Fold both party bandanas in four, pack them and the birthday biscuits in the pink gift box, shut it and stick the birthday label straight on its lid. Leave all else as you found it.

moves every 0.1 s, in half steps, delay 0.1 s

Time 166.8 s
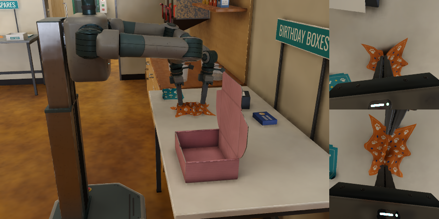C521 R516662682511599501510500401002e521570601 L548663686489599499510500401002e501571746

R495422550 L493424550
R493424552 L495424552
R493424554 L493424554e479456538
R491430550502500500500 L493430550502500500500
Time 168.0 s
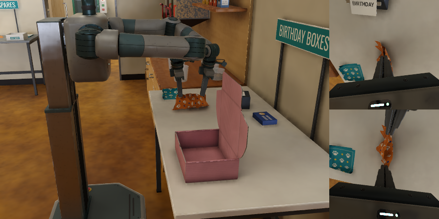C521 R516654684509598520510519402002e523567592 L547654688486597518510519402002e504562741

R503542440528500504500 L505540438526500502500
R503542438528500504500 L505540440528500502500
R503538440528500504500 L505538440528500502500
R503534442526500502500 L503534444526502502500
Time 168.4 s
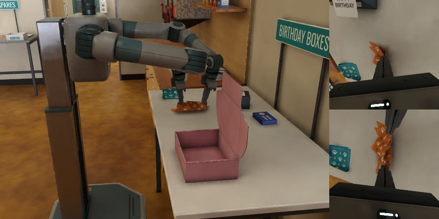C521 R517661674508593535509535407002e522577571 L549662677485593533510535407002e510567721

R503530448522500502500 L501530446522502502500
R503526452520500502500 L503524452520500500500
R503524454518500502500e471526420 L503524454518500500500
R501522456516500502500 L503522458516500500500
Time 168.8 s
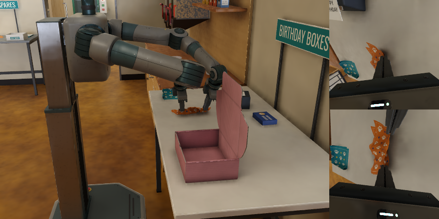C521 R518667665506588548509547412002e517585553 L550667668484587546509548413002e512574701

R502516470512500502500 L500516470
L498506486506500500500
hold
hold
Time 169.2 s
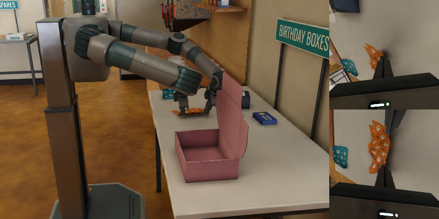C521 R518669659506584554508553416002e513588543 L550670663483584551509553416002e511578688

hold
hold
hold
R496498502
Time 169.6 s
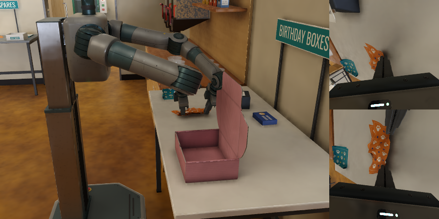C521 R518670660506584554508553416002e513588543 L550670663483584551509553416002e511579688

L498496502
hold
hold
R498498502
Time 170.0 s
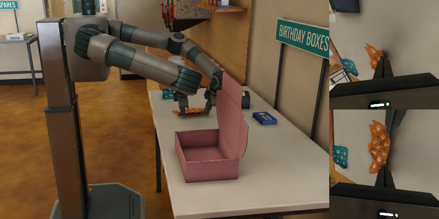C521 R518669660505584554508553416002e513588543 L550670663483584551509553416002e511578688

hold
hold
L496498502500500500511
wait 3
L498492498498500500512
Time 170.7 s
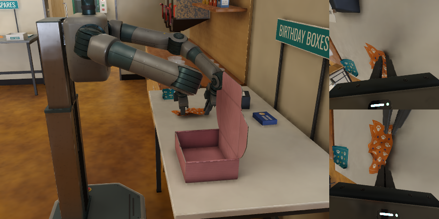C521 R518669660506584554508553416002e513588543 L550670663483584551508553416013e511578688

L500478488e500486488
L500460484490502498509e506468512
L500444482476504498500e511452550
R498498502500500498511 L502440502468516498504e511446592
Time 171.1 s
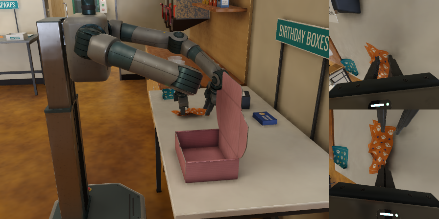C521 R518669660505584554508553416002e513588543 L550667661483585550508552415034e511576688

L506450526466536503500e508450606
R498492498498500500518 L509466548472554504500
R498480486496500500500 L509480562478566506500
R500462478488498498509 L509488566482570506504
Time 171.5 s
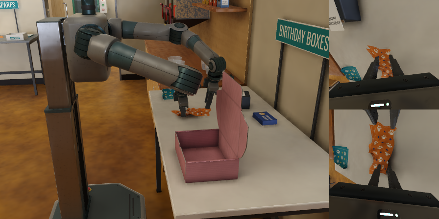C521 R518669660506584554508553416025e513588543 L551658664491593536492535407038e512566706

R500444478476496496500 L509492568484574506500
R498440486468482492504 L507492566486574506500e479484596
R496452492470462486500e535410557 L503494566484574506500e475484594
R492470498476444484500 L499494560482572506500e471486594
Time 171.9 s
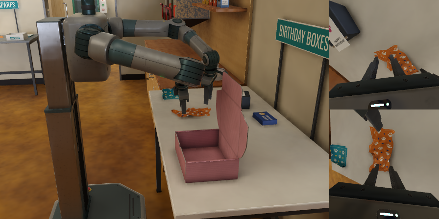C521 R518661656506590544512543411038e517579545 L553657675501596528451525417042e510563724

R494482500482432484500 L491494552480572508500
R492490500484428486500 L481494544478572508503
R494494500486426486500 L473496536478570508500
R492494502486426484504 L460500529476570508500
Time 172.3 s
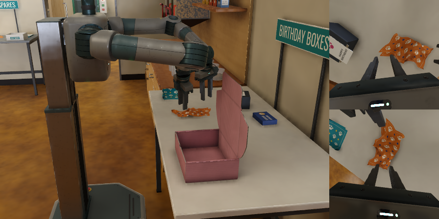C521 R517657656500595532553528420038e521565555 L552656685507599512415512448045e502560746

R494494502486426484500 L446502519474570510500
R496492502486426484505 L426504499476564510500e459516567
R502492502486426484500 L406508473480550508500e471514544
R514496508486426486500 L411510461488534504500e484512522
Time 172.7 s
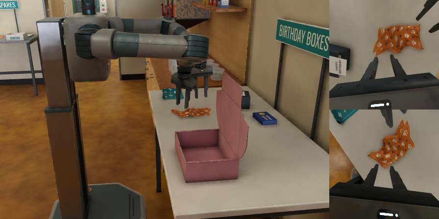C521 R517657657496597524582517445043e522561561 L544656688504600497402503481045e496562757

R534500511486426484500 L442508471494516502500e494510508
R562504523486432484500 L476502488498506502500
R590508533486440484500
R589506535490456488500 L498498500
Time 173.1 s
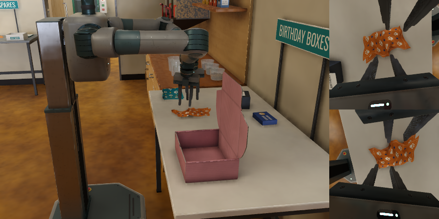C521 R522657659496599514599506485043e524557571 L533658684501600491400501495045e493564760

R556504521494474492500
hold
hold
hold
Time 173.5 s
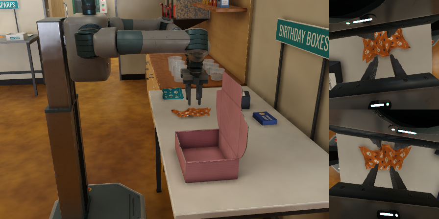C521 R534658664499600508600501505043e524559579 L533658684500600491400500496045e493563760

hold
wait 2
R500498498 L500498498
hold
hold
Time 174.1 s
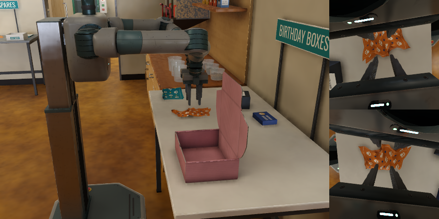C521 R534658663500600509600500505043e524558579 L533658684500600491400500496045e493563760

hold
R498528486500500500508 L496528488500500500512
R498556476500500500509e500534496 L494556480500500500515
R498574474e498544494 L494576478
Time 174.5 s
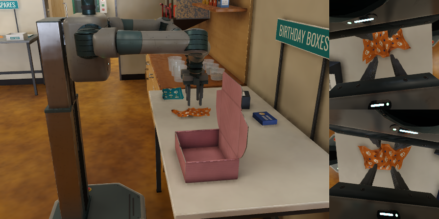C521 R534660662500600509600500505052e524559579 L533660683500600491400500496060e494564760

R500568482e498542500 L498570484
R498554490e498538504 L498554492
R496542496 L496540496
R498520500 L498518498
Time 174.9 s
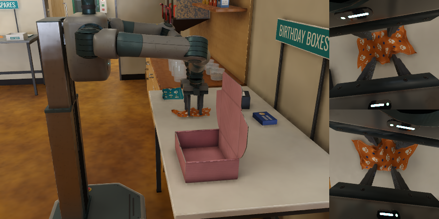C521 R534672659499600509600500505052e524566578 L532673681500600491400500495060e495572756

hold
hold
R498504498500500500495 L498504500500500500495
hold
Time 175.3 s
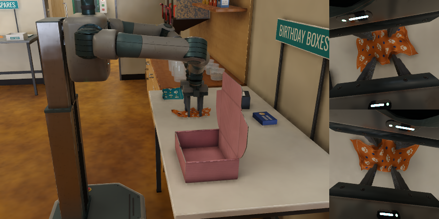C521 R534673660500600509600500505052e524568579 L533673680501600491400501495060e495573756

hold
L498504500
hold
R498504498500500500495 L498504500500500502495
hold
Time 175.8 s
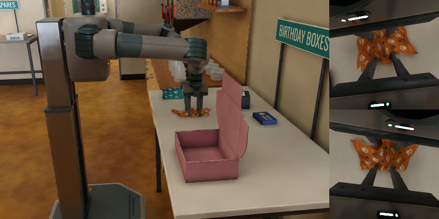C521 R534673660500600509600500505047e524568579 L533673680501600491400501495055e495573756

hold
hold
R498504498500500500496 L496504500500500500496
hold
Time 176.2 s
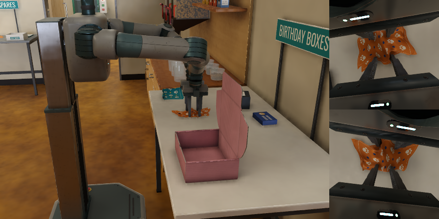C521 R534673660500600508600500505042e524568579 L533673680501600491400501495050e495573756

hold
hold
R498504498500502500491 L496504500500500502490
hold
